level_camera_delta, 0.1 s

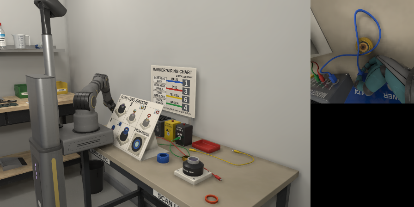R -197 489 1707, 89 7 -44, -8 100 -1, 4, tips 16 27 91, 16 49 92, 5 38 52. Base. Camera 531, 0 21 98, 100 0 0

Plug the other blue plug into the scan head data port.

R492501493500500501496t501520488i504482487m500500501 B500500500
